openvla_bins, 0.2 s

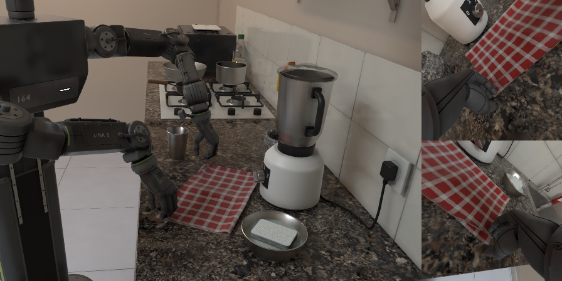R -128 173 964, -18 88 44, 92 31 -26, 26, tips 13 20 104, 18 59 105, 3 59 105, -11 58 102, -23 61 92. L -32 47 1231, -36 80 48, -86 -49 16, 12, tips 13 -28 104, 18 -52 105, 3 -53 105, -10 -53 103, -23 -54 92. Camera 569, 5 -92 -40

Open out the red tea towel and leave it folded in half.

123 129 130 128 128 128 83 128 128 128 128 128 128 128 128 128 128 128 128 128 128 128 130 130 128 128 128 128 20 128 131 129 128 126 128 128 128 128 128 128 128 128 128 128
